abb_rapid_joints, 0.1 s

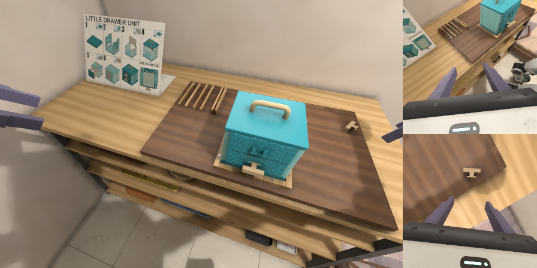R joints 62 63 -37 50 -106 94 -51, 510 -608 93, 21 13 -97, 51 -86 0, 86. L joints 113 95 -91 113 -58 73 -35, 418 327 265, 40 -58 -71, -82 -57 0, 74. Torso joints 299. Base. Camera 150 -2 487, 67 -1 -74, -1 -100 0
T_ROB_R: MoveAbsJ [62.3,63.5,-36.9,50.0,-106.2,94.0,-51.4], vmax, fine, tool0;
T_ROB_R: g_MoveTo 86.1;
T_ROB_L: MoveAbsJ [112.8,95.1,-91.1,113.3,-57.6,73.2,-34.8], vmax, fine, tool0;
T_ROB_L: g_MoveTo 73.7;
Set_torso [299.3];
Set_base [0.0,0.0,0.0];

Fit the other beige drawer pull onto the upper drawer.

T_ROB_L: MoveAbsJ [112.9,95.2,-91.0,113.5,-57.6,73.2,-34.6], vmax, fine, tool0;
Set_base [19.1,0.5,4.6];
